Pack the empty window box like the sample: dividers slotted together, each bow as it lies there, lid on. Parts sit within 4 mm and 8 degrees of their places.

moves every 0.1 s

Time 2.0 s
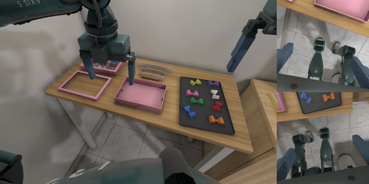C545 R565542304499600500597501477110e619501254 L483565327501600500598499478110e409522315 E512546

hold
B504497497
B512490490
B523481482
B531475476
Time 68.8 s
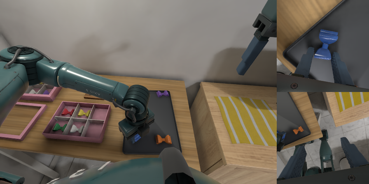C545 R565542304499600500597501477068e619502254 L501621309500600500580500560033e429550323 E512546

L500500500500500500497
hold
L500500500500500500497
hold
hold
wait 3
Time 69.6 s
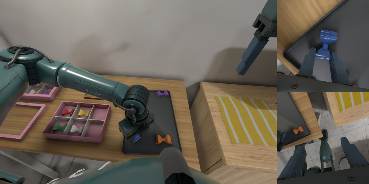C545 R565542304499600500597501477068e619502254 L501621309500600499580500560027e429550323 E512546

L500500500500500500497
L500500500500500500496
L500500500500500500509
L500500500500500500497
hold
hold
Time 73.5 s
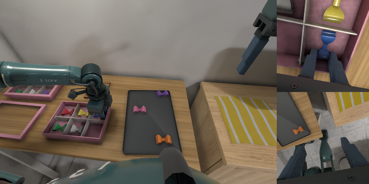C545 R565542304499600500597501477068e619501254 L466620333500600500513499599023e397546308 E512546

hold
hold
L500498500
L500488500
L502477501
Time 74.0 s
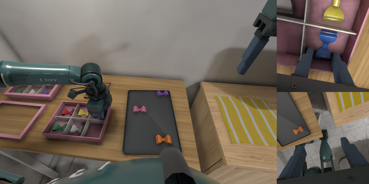C545 R565542304499600500597501477068e619501254 L466620333500600500513500599036e397546308 E512546

L511468506500499500500
L523467512500497500500
L538479519500495500500
L548493523500494500500e546498529
L553501526500494500500e553501528
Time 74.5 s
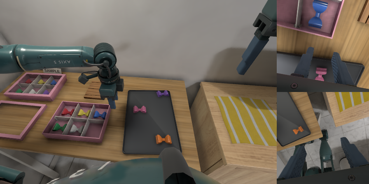C545 R565542304499600500597501477068e619501254 L481607340500600500507500600036e409542317 E512546

L555502527500493500500e555500524
L554502526500493500500e557504519
L554502527501493500500e558505514
L554503527501494500500e560505509
L554504527501494499500e563504505
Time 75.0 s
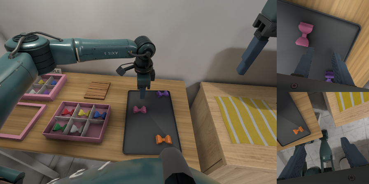C545 R565542304500600500597501477068e619502254 L509608354500600500495500600036e440544326 E512546

L553505526500494499500
L548509524501494500500
L534513517501496500500
L519515510501498499500
L507511506501499499500
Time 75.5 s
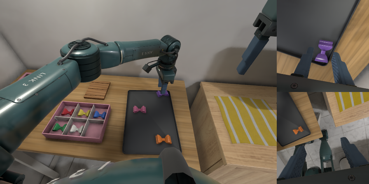C545 R565542304499600500597501477068e619501254 L530612363500600499486501599036e468547323 E512546

L502505502
hold
hold
L494506500500499500500
L490511499
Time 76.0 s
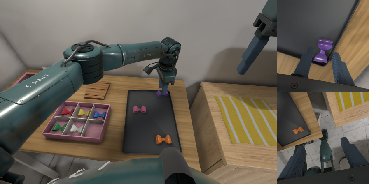C545 R565542304499600500597501477068e619501254 L531614364501600500486500599036e468548323 E512546

L492513499
L496512500
L499508499
hold
hold
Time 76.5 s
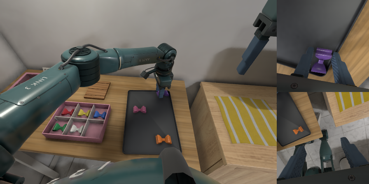C545 R565542304499600500597501477068e619501254 L528619364501600500485500599036e466551323 E512546

hold
L500500500500500501497
hold
L500500500500500500497
hold
L500500500500500500497
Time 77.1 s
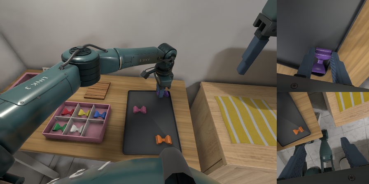C545 R565542304499600500597501477068e619501254 L528619364500600500485500599030e466551323 E512546

hold
hold
hold
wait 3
L500486500
L497472498500500500497
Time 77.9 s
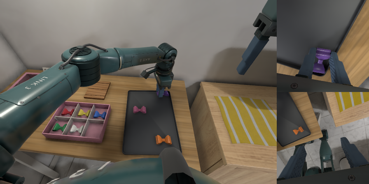C545 R565542304499600500597501477068e619501254 L528617363500600500485500599027e466550323 E512546

L483467489500502500496
L467472479500503500509
L454482471499504500497
L447492465499505500500
L444499462499506500497
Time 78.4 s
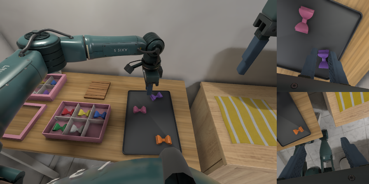C545 R565542304499600500597501477068e619502254 L511605352500600501491499600022e440542326 E512546

L451501467499505500500
L473501482499503500497
hold
L500501500499500501497
L500501499
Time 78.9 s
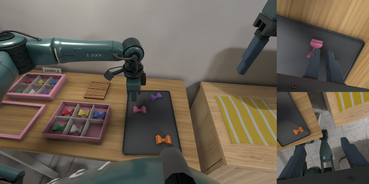C545 R565542304499600500597501477068e619501254 L498605344500600500496500600013e426542324 E512546

L500501499500500500497
L500500500
L500500500500500500497
hold
L500500500500500500497
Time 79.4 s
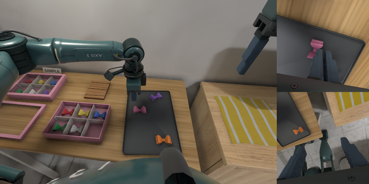C545 R565542304499600500597501477068e619501254 L498605344500600500496500600004e426542324 E512546

L500500500500500500532
hold
hold
hold
hold
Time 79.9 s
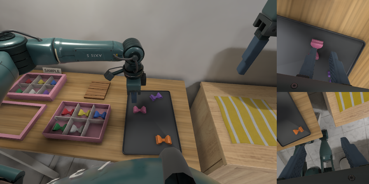C545 R565542304499600500597501477068e619501254 L498605344500600500496500600030e426542324 E512546

hold
L503501502500499500500
L511504507500497500500
L521507513500494500500
L532511519500490500500
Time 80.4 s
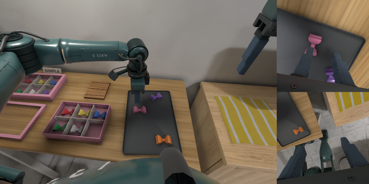C545 R565542304499600500597501477068e619501254 L502607347500600500491500600036e431543325 E512546

L538513524500488500500
L540513525500487500500
L536511522500489500500
L528509518501491500500
L518506512501494500500
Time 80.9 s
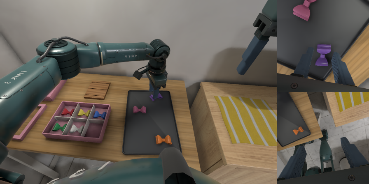C545 R565542304499600500597501477068e619501254 L521613358500600499471501596036e454547325 E512546

hold
L502500501
hold
hold
L496503498500497499500
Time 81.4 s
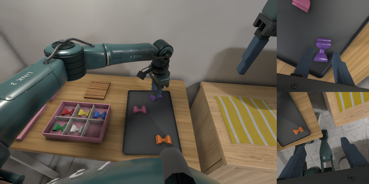C545 R565542304499600500597501477068e619501254 L523613359500600500469500595036e457548325 E512546

L493506496500493499500
L492509496500493500500
L494511497500495500500
L497513498
L498513499500499500500
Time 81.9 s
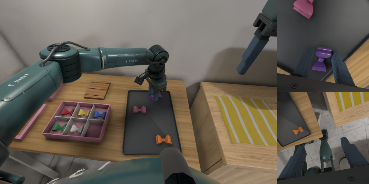C545 R565542304499600500597501477068e619501254 L520617358501600500461500592036e453550325 E512546

L500508500
L500503500
hold
L500500500500500500497
L500500500500500500496
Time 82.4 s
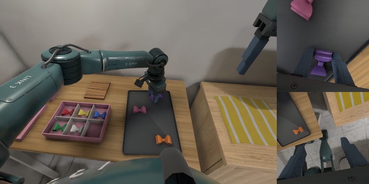C545 R565542304499600500597501477068e619501254 L520620357501600500460500592034e453551325 E512546

hold
L500499500500500500497
hold
hold
hold
L500500500500500500497
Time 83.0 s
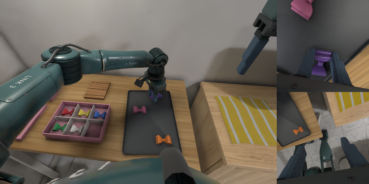C545 R565542304499600500597501477068e619501254 L520620357501600500460500592029e453551325 E512546

L500500500500500500496
hold
hold
L500488500
L497476498
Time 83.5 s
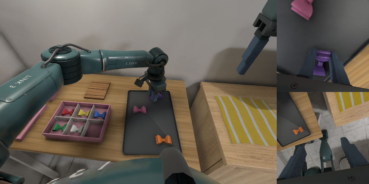C545 R565542304499600500597501477068e619501254 L520619357500600500460500592026e453550325 E512546

L486468491500504500500
L471470481500508500500
L459480474500510500500
L452492469500511500500
L448499466499512500500
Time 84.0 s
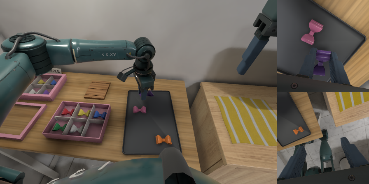C545 R565542304499600500597501477068e619502254 L504607348501600501473499596026e432544325 E512546

L448500465499512500500
L448501465499512501500
L449501466499512501500
L448501466499512500500
L448501465499511500500e449494465
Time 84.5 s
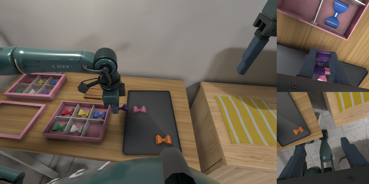C545 R565542304499600500597501477068e619502254 L477607330501600501494499600026e404543313 E512546

L450500466500511500500
L455500470500510501500
L464503476499508501500
L476506483499505500500
L488505492
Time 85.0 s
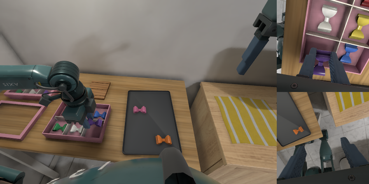C545 R565542304499600500597501477068e619502254 L456608317501600501509499600026e384541295 E512546

hold
L500500500
hold
L500501500500500501500
L499509501500502501500
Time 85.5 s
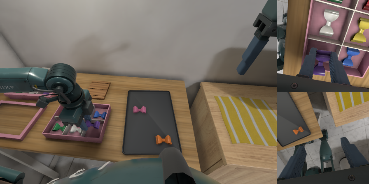C545 R565542304499600500597501477068e619502254 L455609316501600500510499600026e384541294 E512546

L499518502500503501500
L500523501
L500523500500501500500
L500518500
L500512500
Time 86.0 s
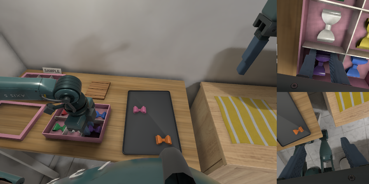C545 R565542304499600500597501477068e619501254 L455619316500600500513500599026e385545296 E512546

L500506500
hold
hold
L500500500
R499501501500499500500 L500500500500500500510
R493509504500496500500
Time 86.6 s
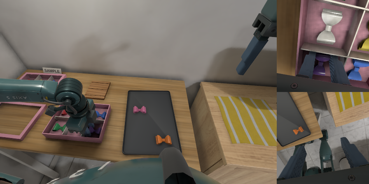C545 R565543305499600500598501478068e619502255 L455621316500600500513500599031e385545296 E512546

R485518508500491500500 L500498500
R475530512500486500500 L500488501
R468537516500482500500 L500476503500501500532
R464542518500480500500e479509535 L502468512500504500500
R463543519500479500500e476511535 L504466525500507500500
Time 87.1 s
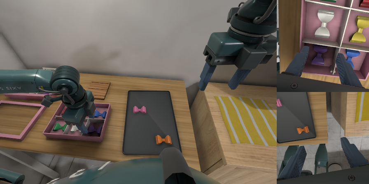C545 R552558312500600500600500503068e612505268 L455612318500600500515500599053e385543296 E512546

R463544519501479501500e474515535 L507477541500512500500e514489518
R462544519501478501500e472518535 L510490553499516500500
R462544520500478501500 L511497560500517500500
R463543520500479500500 L510499560500517500500
R462544519501479500500 L510500561500518500500
